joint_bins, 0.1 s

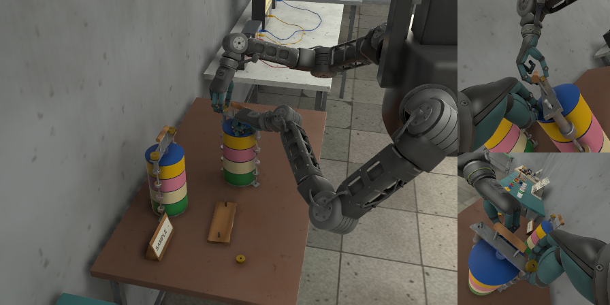R joints 37 43 -24 92 77 -83 -40, 568 -270 275, 0 -1 -100, 45 89 0, 26, tips 15 26 124, 24 66 125, 6 67 125, -10 43 56. L joints 36 7 -67 101 -8 -58 50, 507 -172 238, 40 -26 -88, -75 45 -47, 0, tips 16 -46 120, 26 -54 127, 5 -47 124, -10 -42 60. Torso joints 408. Base. Camera 430 1193 1125, 7 -81 -58, -100 -8 -1

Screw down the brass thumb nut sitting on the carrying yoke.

142 120 120 107 138 107 88 67 128 128 128 128 128 128 128 128 128 128 128 128 128 128 128 128 128 128 128 0 128 128 128 128 128 128 128 128 128 128 128 128 128 128 128 128
